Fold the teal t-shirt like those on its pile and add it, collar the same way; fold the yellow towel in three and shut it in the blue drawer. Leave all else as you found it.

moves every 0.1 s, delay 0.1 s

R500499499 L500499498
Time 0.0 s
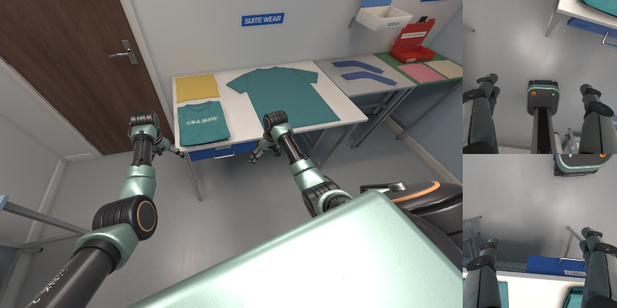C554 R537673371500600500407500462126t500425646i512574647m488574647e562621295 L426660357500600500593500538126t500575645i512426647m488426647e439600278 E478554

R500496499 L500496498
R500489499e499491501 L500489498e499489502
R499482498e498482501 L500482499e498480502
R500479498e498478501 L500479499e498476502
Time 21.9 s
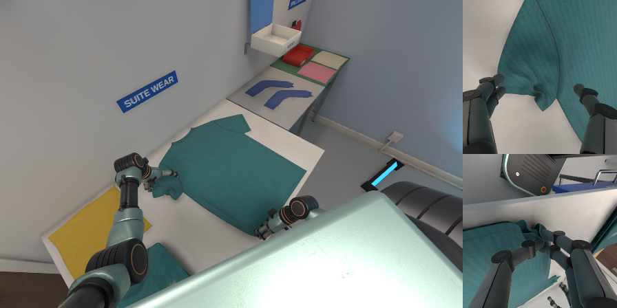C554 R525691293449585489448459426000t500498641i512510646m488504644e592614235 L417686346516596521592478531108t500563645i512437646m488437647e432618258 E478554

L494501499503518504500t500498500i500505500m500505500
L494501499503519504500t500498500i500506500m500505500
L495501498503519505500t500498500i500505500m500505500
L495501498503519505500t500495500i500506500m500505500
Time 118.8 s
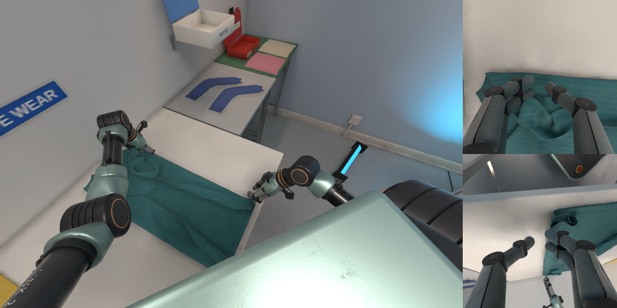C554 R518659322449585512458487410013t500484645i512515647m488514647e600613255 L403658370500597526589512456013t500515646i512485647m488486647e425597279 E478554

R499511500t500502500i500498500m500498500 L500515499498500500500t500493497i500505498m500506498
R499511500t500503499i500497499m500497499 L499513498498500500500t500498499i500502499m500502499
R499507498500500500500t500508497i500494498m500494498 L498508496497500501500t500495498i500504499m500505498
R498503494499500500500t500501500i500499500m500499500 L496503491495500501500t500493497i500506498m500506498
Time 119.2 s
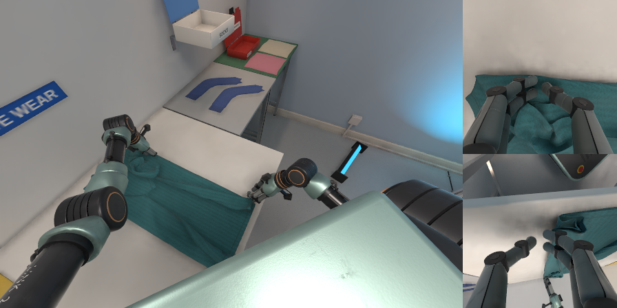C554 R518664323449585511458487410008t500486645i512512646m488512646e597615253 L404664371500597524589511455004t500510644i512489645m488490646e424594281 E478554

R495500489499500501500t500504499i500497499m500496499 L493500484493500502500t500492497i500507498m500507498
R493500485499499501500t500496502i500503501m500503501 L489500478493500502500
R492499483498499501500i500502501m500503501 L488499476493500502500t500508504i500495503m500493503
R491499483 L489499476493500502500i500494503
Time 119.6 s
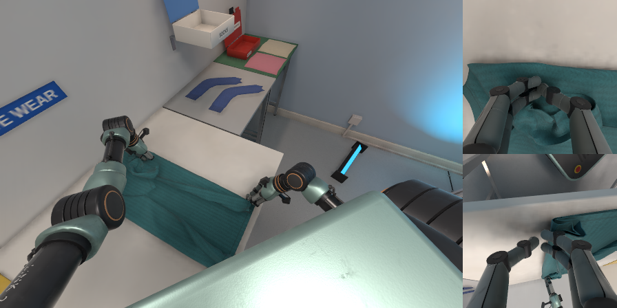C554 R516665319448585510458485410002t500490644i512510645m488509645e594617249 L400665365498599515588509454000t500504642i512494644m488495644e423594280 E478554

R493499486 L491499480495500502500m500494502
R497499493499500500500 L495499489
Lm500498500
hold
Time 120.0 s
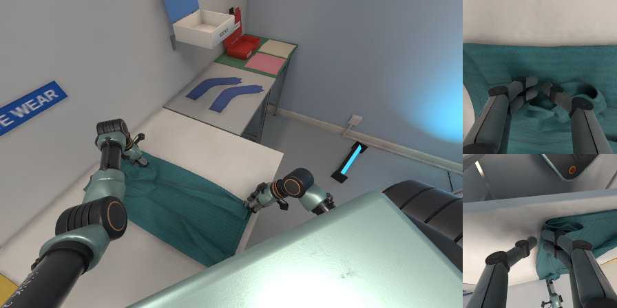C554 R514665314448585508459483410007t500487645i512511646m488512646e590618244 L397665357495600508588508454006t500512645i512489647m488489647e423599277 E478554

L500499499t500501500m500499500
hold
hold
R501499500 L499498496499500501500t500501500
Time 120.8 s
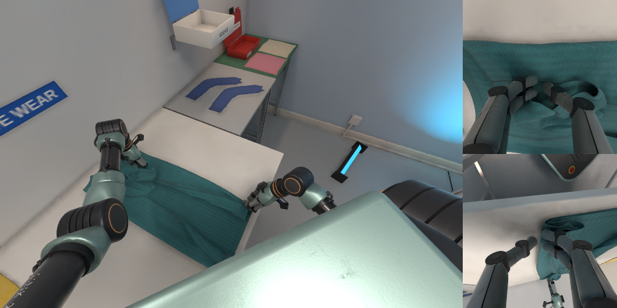C554 R514665315447585508459483411007t500487645i512512646m488512646e591618245 L396664355494600506588508454008t500513645i512489647m488488646e423600276 E478554

R503498503 L495497488497500501500
R502498502501500499500 L493498487497500501500
R502497502 L492499485497500501500
R501496501500500500500 L492499484496500501500
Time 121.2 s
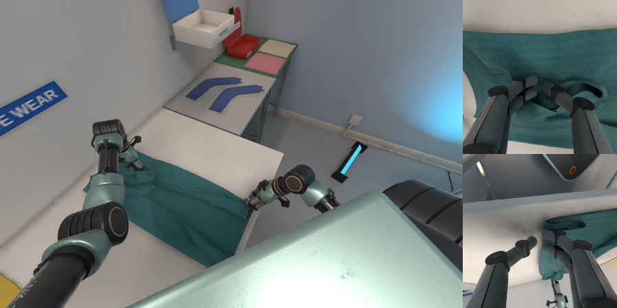C554 R515664316448585508459483410008t500487645i512512646m488512646e592617247 L393663351492600502588508454008t500514645i512489647m488488646e423602274 E478554

R502496501 L492498483496500501500t500499500
R502496501499500500500 L492498482496500501500
R502495501 L491499481497500501500
R501494501 L491499482498500502500
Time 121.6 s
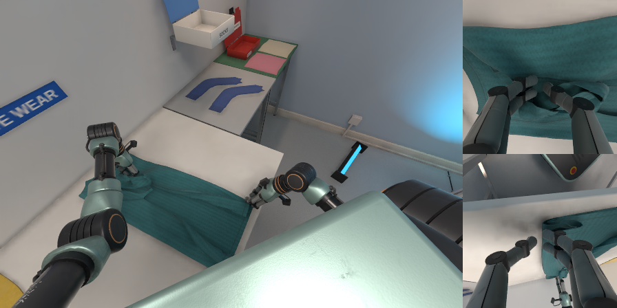C554 R516663317448585507459483411008t500487645i512512646m488512646e595616250 L389663343490599496588507453007t500513645i512488647m488488646e422606270 E478554

R501492501500500501500 L491499481498500502500
R501492501 L491499481497500501500t500500501
R501492500499499500500 L491499483
R501491500 L493497485499500501500
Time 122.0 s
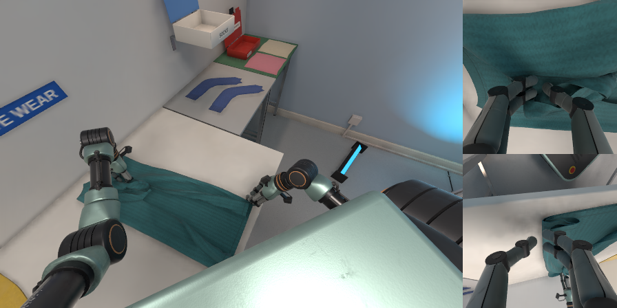C554 R516660318447585507459482411008t500487645i512512646m488512646e598614254 L385663335488599492588507453007t500513646i512488647m488488646e421610265 E478554

R501491500 L495495487
R501491499500500501500 L496490488501500501500t500500499
R501491499 L497485489502500501500
R501492499499500500500 L499482490
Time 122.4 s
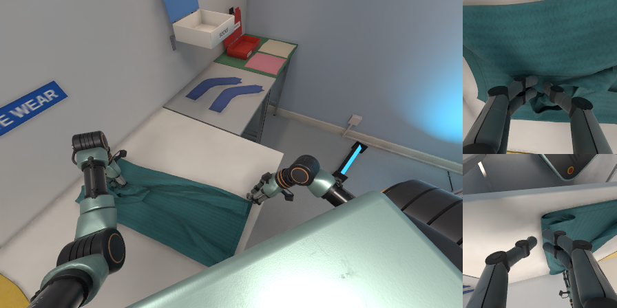C554 R517657318447585506460481410008t500487645i512512646m488512646e601612256 L383661331487599493588509453007t500513646i512488647m488488646e421613262 E478554

R500493500 L499482492501500500500
R500494500 L499484495502500500500
R500495499 L500488496
hold
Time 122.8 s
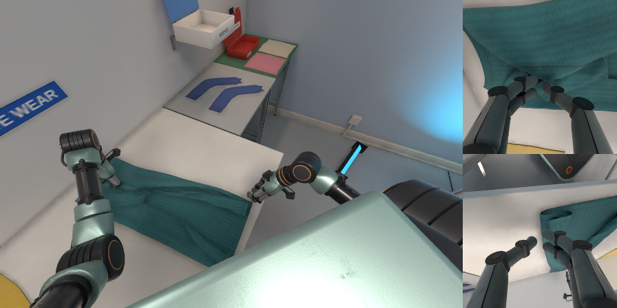C554 R517654319447585505460480411008t500487645i512512646m488512646e604610259 L383653328486599496588510453007t500513645i512488647m488488646e420615259 E478554

L500498498
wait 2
L500499499
Lt500502500i500498500m500498500
L501496499501500500500
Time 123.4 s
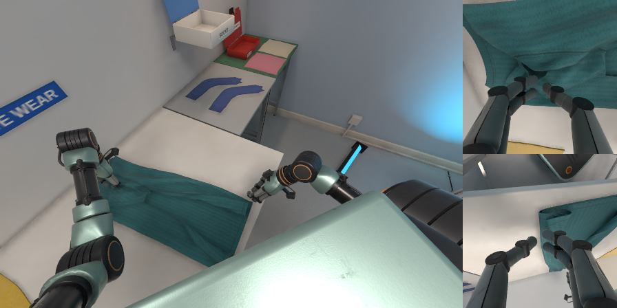C554 R517653319447585505460480411008t500487645i512512646m488512646e604610259 L383652327486599496588510454008t500513645i512488647m488488646e420615259 E478554

L502492499503500499500i500498500
L503488499505500499500t500503500i500497500m500497500
L503486499506500498500t500502500m500498500
L503483499506501498500t500504500i500496500m500496500
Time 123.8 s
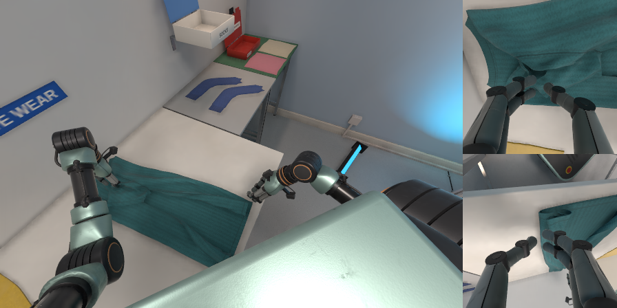C554 R517654318447585505460480411008t500487645i512512646m488512646e604610259 L384648328487599501588512454013t500516645i512486647m488485646e420616257 E478554

L503481500507501498500t500502500i500498500m500498500
L504480500508500497500t500504500i500496500m500496500
L505479499508500497500t500502500i500498500m500498500
L505478499509501497500t500505500i500495500m500495500
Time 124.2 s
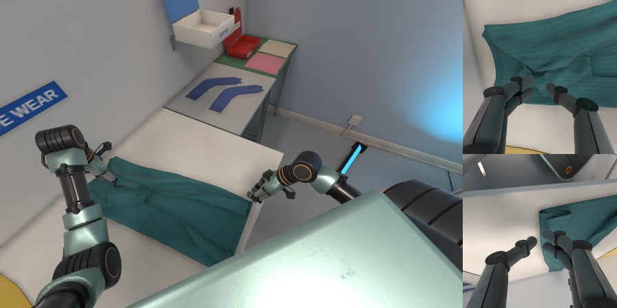C554 R517654318447585505460480411008t500487645i512512646m488512646e604610259 L385642328490599510588513455019t500519645i512483647m488483646e418617255 E478554

L505477500509501497500t500502500i500498500m500498500
L505478500509501497500t500505500i500495500m500495500
L504479500508500497500t500502500i500498500m500498500
L504482500507500497500t500505500i500495500m500495500
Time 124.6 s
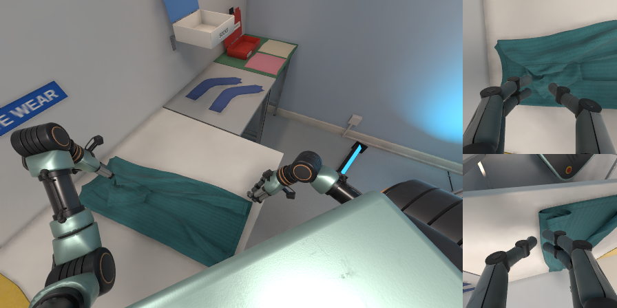C554 R517653319447585505460480411008t500487645i512512646m488512646e604610259 L388632329495597524588516455026t500522645i512479647m488479647e415618252 E478554

L504483500507501498500t500502500i500498500m500498500
L503486499506501498500t500505500i500495500m500495500
L502489499504500498500t500503500
L501493499502500499500
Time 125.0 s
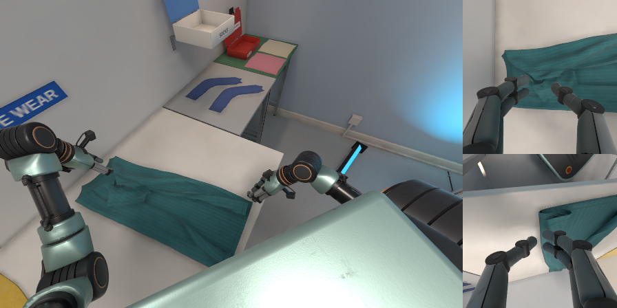C554 R517654319447585505460480411008t500487645i512512646m488512646e604610259 L389625329498594533588517456035t500527645i512475647m488475647e412618250 E478554

L501496499501500500500
hold
hold
hold
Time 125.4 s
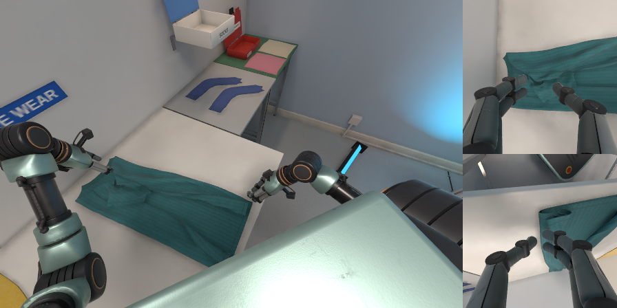C554 R517654319447585505460480411008t500487645i512512646m488512646e604610259 L390623329499594535589517457040t500529645i512472647m488472647e412617250 E478554

B501498504
B503494513
B507490525
B510485537
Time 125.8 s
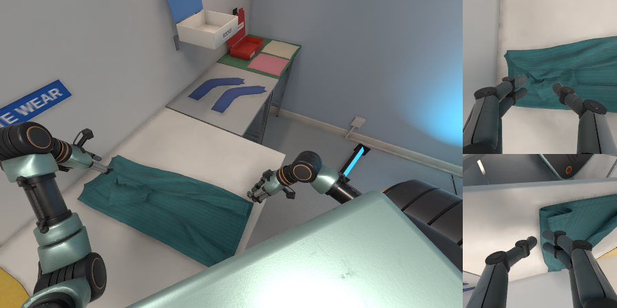C554 R517653319447585505460481411008t500487645i512512646m488512646e604610258 L390623330499594535589517457040t500529645i512472647m488472647e412618251 E478554

B514480549
B516476557
B518473565
L500499499 B520471571
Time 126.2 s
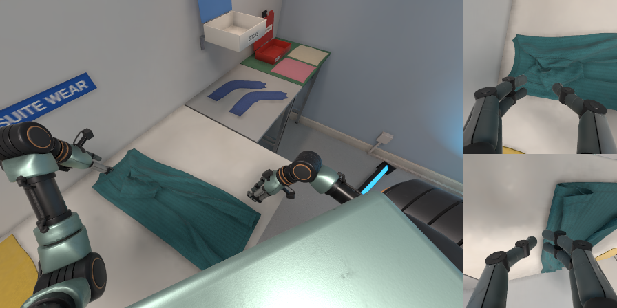C554 R517654319447585505460480411008t500487645i512512646m488512646e603610255 L390623330499594535589517457040t500529645i512472647m488472647e412617251 E478554

B522470575
B522469577
B522469578
B522470577
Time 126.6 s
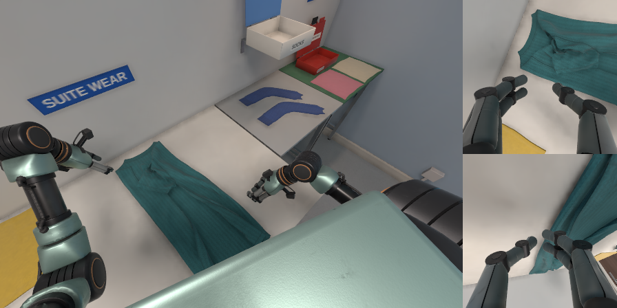C554 R517654319447585505460480411008t500487645i512512646m488512646e603610259 L390623330499594535589517457040t500529645i512472647m488472647e412617250 E478554

B521471573
B518474564
B516476559
B513480549
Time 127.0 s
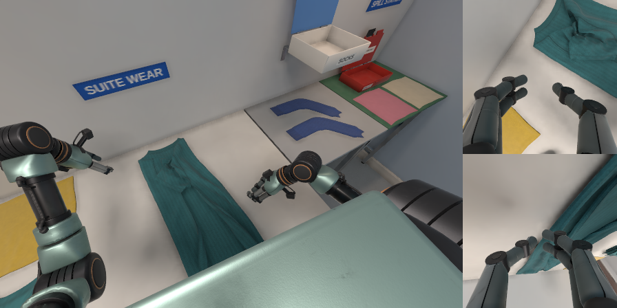C554 R517654318447585505460480411008t500487645i512512646m488512646e603610255 L390623329499594535589517457040t500529645i512472647m488472647e411617250 E478554

B511484539
B508489528
B504494516
hold
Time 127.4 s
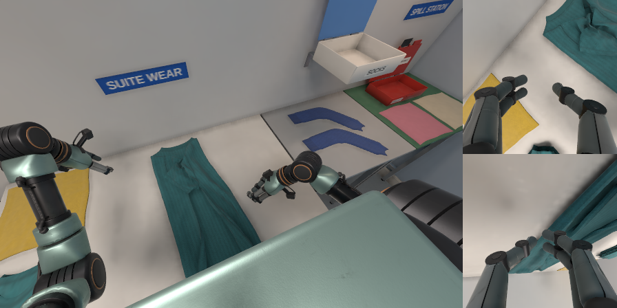C554 R517654318447585505460480411008t500487645i512512646m488512646e604609258 L390623329499594535589517457040t500529645i512472647m488472647e411617250 E478554

hold
hold
hold
hold
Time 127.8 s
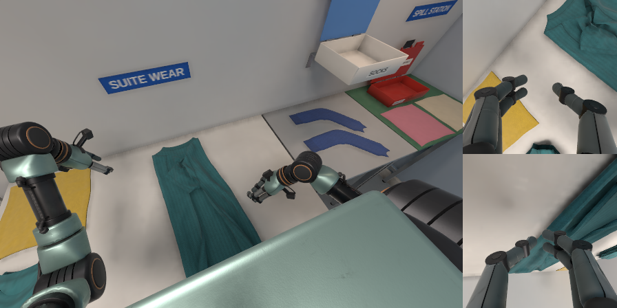C554 R517653319447585505460480411008t500487645i512512646m488512646e604609260 L390623329499594535589517457040t500529645i512472647m488472647e412618250 E478554

hold
hold
hold
E501500
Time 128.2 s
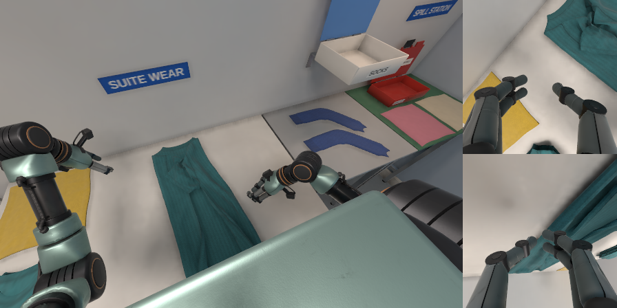C554 R517653319447585505460480411008t500487645i512512646m488512646e604610259 L390623329499594535589517457040t500529645i512472647m488472647e412617250 E478554

E516503
E543508
E571512
E583514
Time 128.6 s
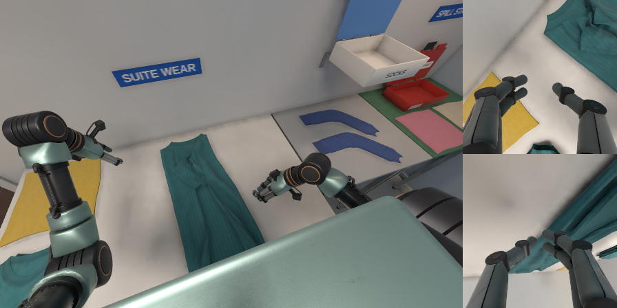C555 R525653316448585510451480415008t500487645i512512646m488512646e606609249 L400623340502594535584517448040t500529645i512472647m488472647e414617259 E483555

E571512
hold
hold
hold
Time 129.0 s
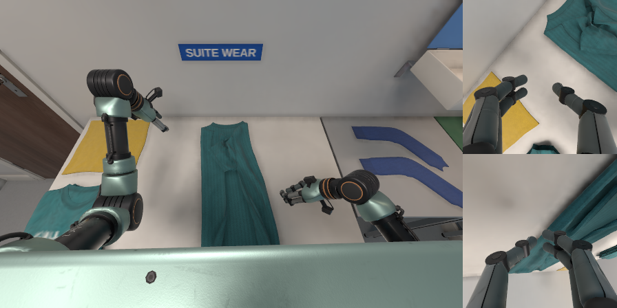C558 R547652306453585524429480432008t500487645i512512646m488512646e606608218 L433622363512594533566517427040t500529645i512472647m488472647e424616281 E499558

hold
hold
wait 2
R499499503499502500500t500497500i500503500m500503500 L501500500500501500500t500502500i500498500m500499500
R498499506497504500500t500495500i500505500m500505500 L503501500t500503500i500497500m500497500
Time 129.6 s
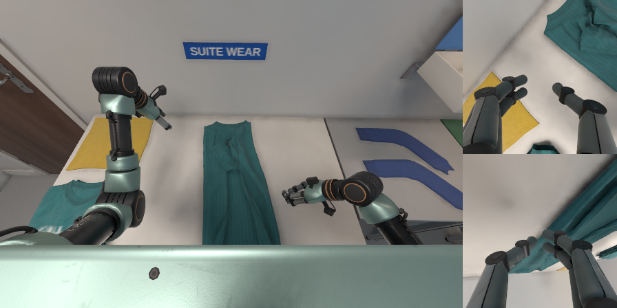C558 R548652305453585525428480433008t500487645i512512646m488512646e606608217 L435622364512594533565517426040t500529645i512472647m488472647e425616282 E500558

R497499509496505500500i500505500m500505500 L504502500500502500500
R497499510496506500500t500496500i500505500m500504500 L504503500t500503500i500497500m500497500
R496499511495507500500t500496500i500504500m500504500 L505503501499502499500
R496499512495507499500t500496500i500505500m500505500 L506503501499503499500t500503500i500497500m500497500
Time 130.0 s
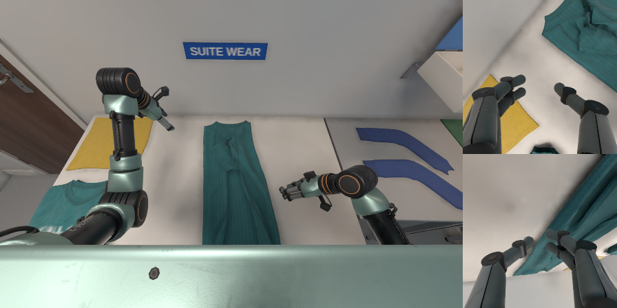C558 R547652310455586523422475442019t500481645i512518646m488517646e595617222 L437624364514594532563516424047t500533645i512469647m488469647e427616282 E500558

R495498513494508499500t500496500i500504500m500505500 L506503501500503500500t500502500i500498500m500498500
R495498514494509500500t500496500i500505500m500505500 L506504501500503500500t500502500i500497500m500497500
R495499515494509500500t500496500i500504500m500504500 L507504501499503500500i500498500m500498500
R495499516493510500500t500496500i500504500m500504500 L507504501499503499500t500503500i500497500m500497500
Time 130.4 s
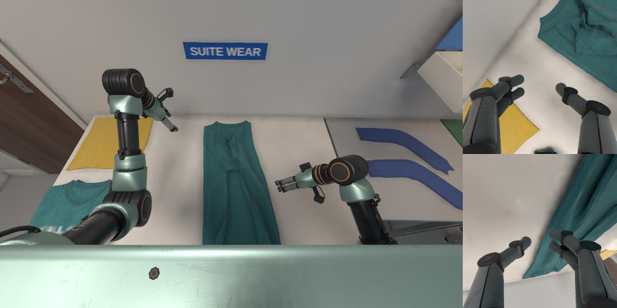C558 R545652316458588521417472453028t500477645i512522646m488523646e587623227 L439626365515594530560516422051t500534645i512466647m488467647e429617282 E500558

R494498517492511500500t500495500i500504500m500504500 L508505501500504499500i500498500
R494498516492511499500t500496500i500504500m500504500 L507505501500504500500t500503500i500497500m500497500
R493499516492511499500t500495500i500505500m500505500 L508506501499504500500i500498500
R493499517492511500500t500496500i500505500m500504500 L509506501499504499500t500503500i500497500m500497500
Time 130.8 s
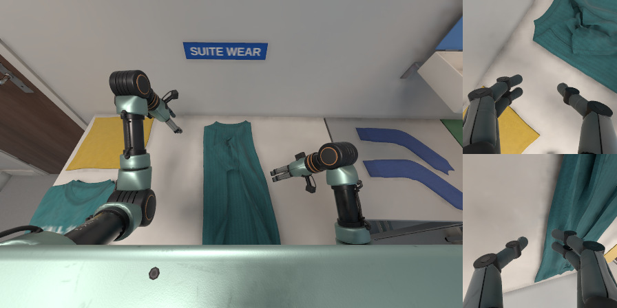C558 R543652323461591517410467471038t500472645i512527646m488527647e574628238 L443628366517594529555515418056t500537645i512464647m488464647e432617283 E500558

R494499518492512500500t500495500i500505500m500505500 L508506501500504499500t500502500i500498500m500498500
R494498518491512500500i500504500m500504500 L508506501500504500500t500503500i500497500m500497500
R492498519491513500500t500496500i500505500m500505500 L509507501499504500500i500498500m500498500
R492499519491513499500t500496500m500504500 L509507502499505499500t500503500i500497500m500497500
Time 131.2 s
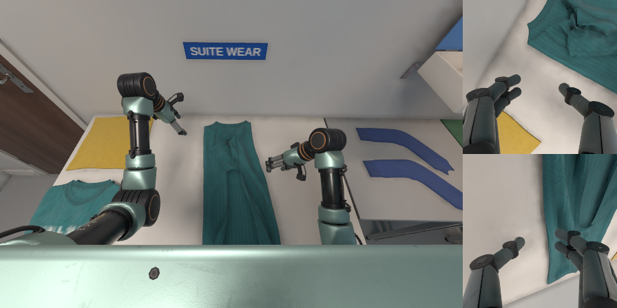C558 R540652331463592511407464492048t500467645i512532646m488532647e565629249 L447631367519594526550513415061t500540645i512461647m488461647e434617283 E500558

R492499518490513499500t500495500i500505500m500505500 L509507502499505499500
R492498517490514500500 L509507501500504500500t500503500i500497500m500497500
R493498517491514500500t500495500i500505500m500505500 L509508501500504500500t500502500m500498500
R493499517491514500500 L509508500499505499500t500502500i500497500m500497500
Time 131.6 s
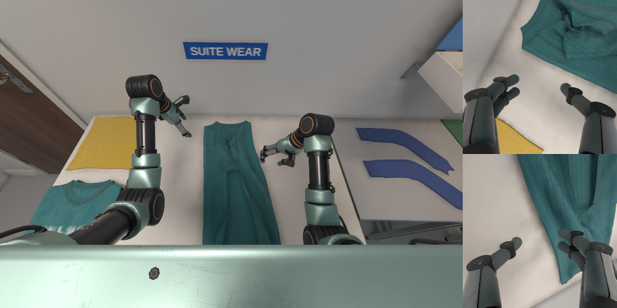C558 R536652339466594505408465517058t500462645i512537646m488537647e557627261 L451635368522595524545512411067t500543645i512459647m488459647e437616283 E500558

R492499517490514499500t500495500i500505500m500505500 L508508501499505499500i500498500m500498500
R491499517490514500500 L509508501499505500500t500503500i500497500m500497500
R492498516490514500500t500495500i500505500m500505500 L509509501499505500500t500502500i500498500m500498500
R492499515490514500500 L509508501499505499500t500503500i500497500m500497500
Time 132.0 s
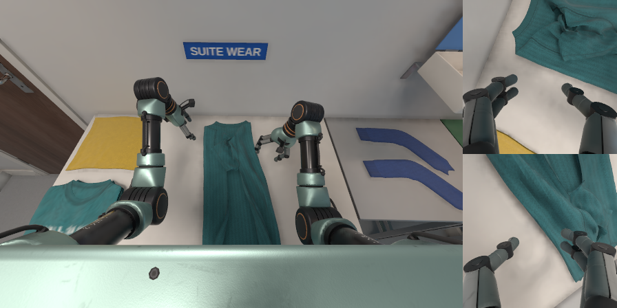C558 R533652348466594496415471544068t500456645i512542646m488542647e552621274 L455640368524595520537510408072t500545645i512456647m488456647e440616284 E500558

R492499515491514500500t500495500i500506500m500506500 L508508500500505499500i500498500m500498500
R492499515491514500500i500504500m500504500 L508509500500505499500t500503500i500497500m500497500
R492498514490514500500t500495500i500506500m500506500 L508510500499505500500i500498500m500498500
R492498513490514500500i500503500m500503500 L508509501499505500500t500503500i500497500m500497500
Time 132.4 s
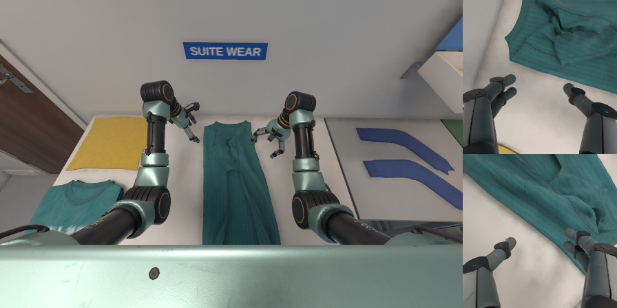C558 R530652353465593490424478562078t500452645i512547646m488547647e551618281 L458644369527595517531509405077t500547645i512454647m488454647e441616284 E500558

R492499513490514500500t500494500i500505500m500505500 L508509501499504499500i500498500m500498500
R492499512491514500500t500497500i500503500m500503500 L507508500499504499500t500503500i500497500m500497500
R492499511492513500500t500495500i500506500m500506500 L507508500500505500500t500502500i500498500m500498500
R492499510493512500500t500498500i500503500m500503500 L507508500500505500500t500503500i500497500m500497500
